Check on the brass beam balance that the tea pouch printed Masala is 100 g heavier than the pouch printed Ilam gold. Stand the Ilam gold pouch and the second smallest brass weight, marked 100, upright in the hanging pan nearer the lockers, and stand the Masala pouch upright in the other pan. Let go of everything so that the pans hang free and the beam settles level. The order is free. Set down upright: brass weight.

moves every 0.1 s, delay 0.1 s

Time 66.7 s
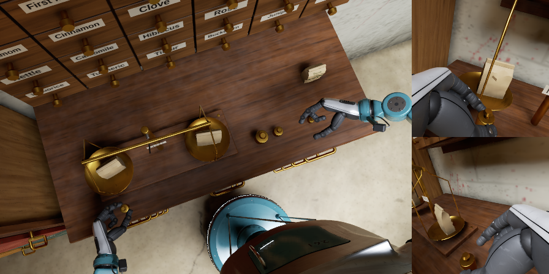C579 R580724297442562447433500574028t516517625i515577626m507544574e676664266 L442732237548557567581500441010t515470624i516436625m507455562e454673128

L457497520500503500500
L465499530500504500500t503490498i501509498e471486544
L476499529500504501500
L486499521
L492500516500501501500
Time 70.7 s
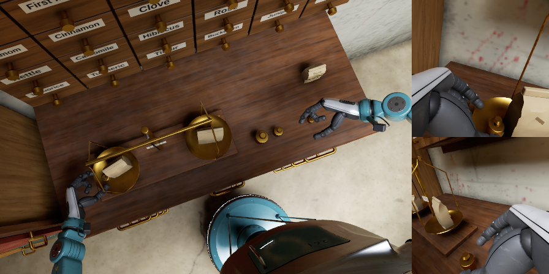C579 R580724297442562447433500574028t516517625i515577626m507544574e676664266 L421743257555557561574500433028t515483625i515423625m506456574e438676161

L495476478500498500500
L499481480500498499500
L503486482
L504488482500499500500
L506490483500499500500e489455517
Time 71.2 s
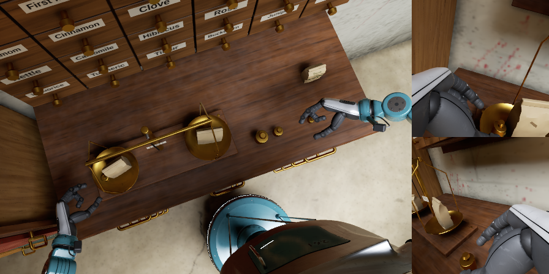C579 R580724297442562447433500574028t516517625i515577626m507544574e676664266 L419733247553557563576500435028t515483625i515423625m506456574e436662154

L509491482500499499500
L511489474500498500500
L514490466500497500500
L516491466
L516494472500499499500
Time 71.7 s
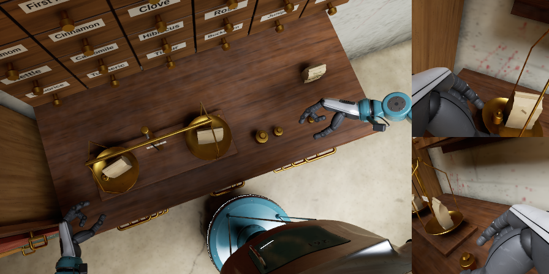C579 R580724297442562447433500574028t516517625i515577626m507544574e676664266 L425728234550557564578501438028t515483625i515423625m506456574e432639164

L514497479
L511499485
L506499492500500500500
L502500498
hold
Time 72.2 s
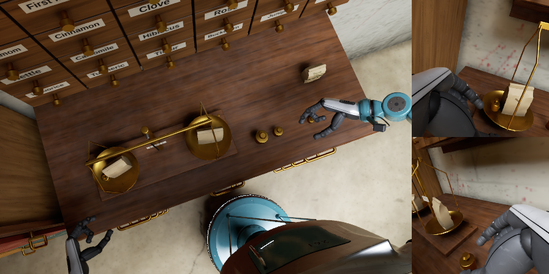C579 R580724297442562447433500574028t516517625i515577626m507544574e676664266 L431726225550557565579501439028t515483625i515423625m506456574e433633165

hold
hold
hold
hold
hold
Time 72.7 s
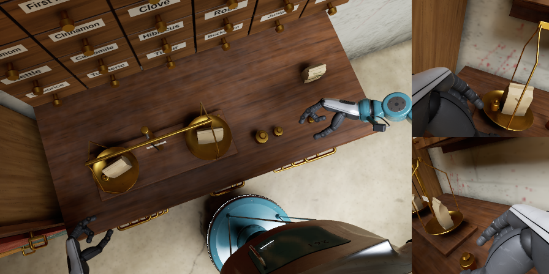C579 R580724297442562447433500574028t516517625i515577626m507544574e676664266 L431726226550557565579500439028t515483625i515423625m506456574e433633165

hold
hold
hold
hold
hold
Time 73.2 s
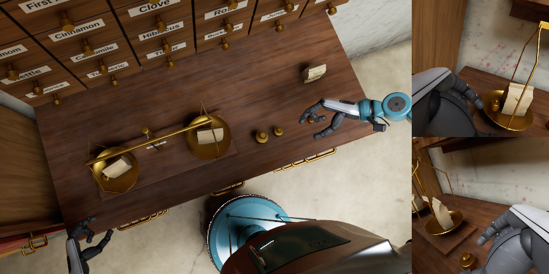C579 R580724297442562447433500574028t516517625i515577626m507544574e676664266 L431726226550557565579500439028t515483625i515423625m506456574e433633165

hold
hold
hold
hold
hold
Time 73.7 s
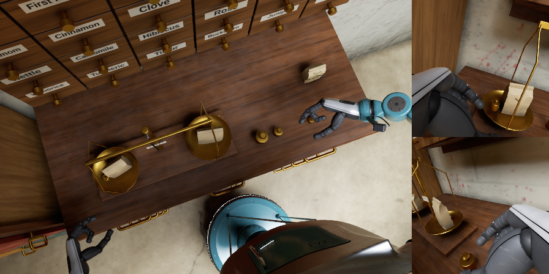C579 R580724297442562447433500574028t516517625i515577626m507544574e676664266 L431726226550557565579500439028t515483625i515423625m506456574e433633165

done
